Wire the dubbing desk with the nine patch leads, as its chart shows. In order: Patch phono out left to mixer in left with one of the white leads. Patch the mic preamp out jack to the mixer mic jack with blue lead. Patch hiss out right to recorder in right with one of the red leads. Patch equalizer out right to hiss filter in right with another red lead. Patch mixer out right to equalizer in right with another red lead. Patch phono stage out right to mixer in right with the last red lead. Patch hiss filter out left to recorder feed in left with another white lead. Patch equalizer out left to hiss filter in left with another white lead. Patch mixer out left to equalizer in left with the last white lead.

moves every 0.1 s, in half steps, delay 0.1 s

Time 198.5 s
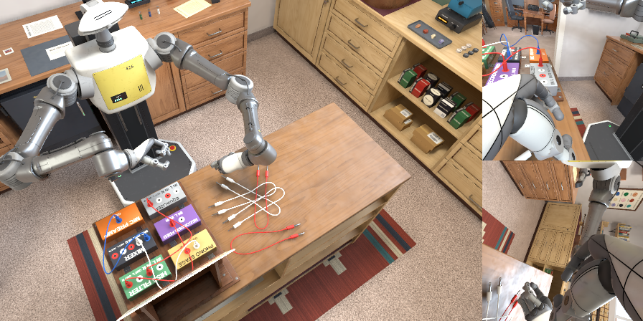C557 R442756421583556497504500600012t516531623i518571624m506547580r489544571e319742400 L487792442465575556585500553013t516470623i518429624m507453580r489457571e511758506

R503504497 B506577449
B506578448
B506577448
B506577448
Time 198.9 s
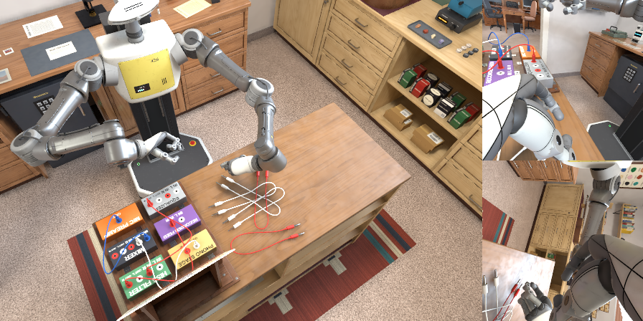C557 R451756426581556485519500598012t516531623i518571624m506547580r489544571e326742423 L499792441473575561592500540013t516470623i518429624m507453580r489457571e532758501

B506575450
B506573451
B505571453
B505568454
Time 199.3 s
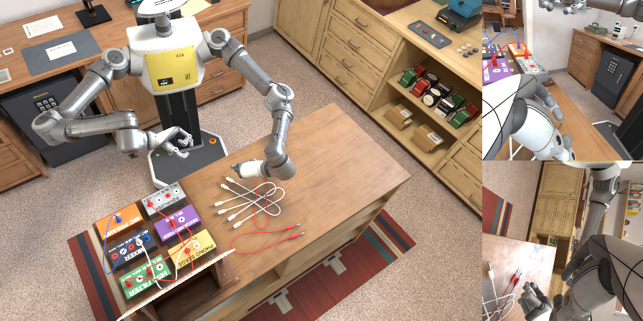C557 R461756430578556473532500595012t516531623i518571624m506547580r489544571e336742445 L510792437482575564596500527013t516470623i518429624m507453580r489457571e551758492

B505565457
B504561460
B503557462
B503552465
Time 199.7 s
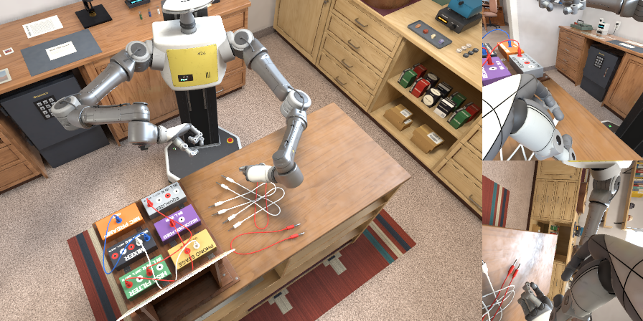C557 R469756432574556464543500590012t516531623i518571624m506547580r489544571e347742462 L519792434490575566599500515013t516470623i518429624m507453580r489457571e566758483

B503546469
B503540473
B504535474
B503529480
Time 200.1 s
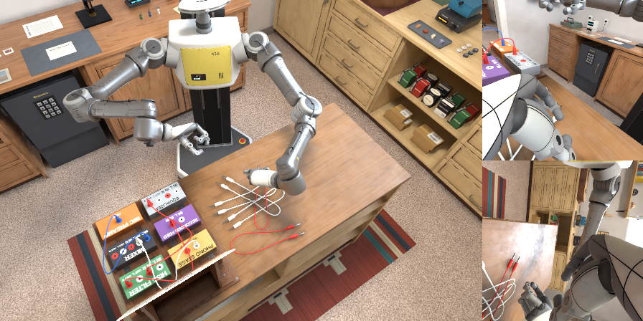C557 R472757432571556458551500586012t516531623i518571624m506547580r489544571e355741473 L523792429496574567600500507013t516470623i518429624m507453580r489457571e577758477

B501523486
B500516491
B500509494
hold
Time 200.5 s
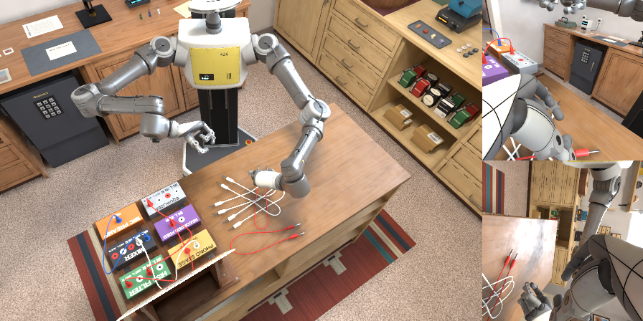C557 R477756433570556456553500585012t516531623i518571624m506547580r489544571e359741476 L527792429498575567600500504013t516470623i518429624m507453580r489457571e582758474

hold
hold
hold
hold
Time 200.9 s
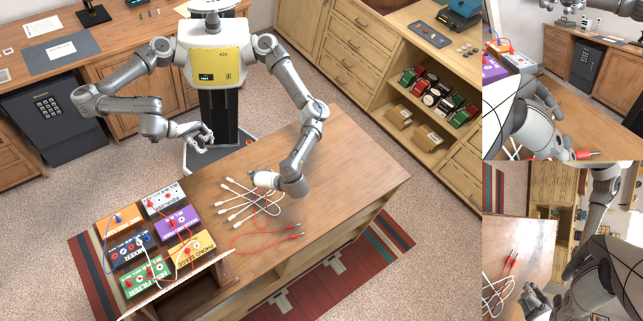C557 R476756433570556456553500585012t516531623i518571624m506547580r489544571e360741476 L526792429498575567600500504013t516470623i518429624m507453580r489457571e582758474

hold
hold
hold
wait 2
R516510506 L517530495500508500500
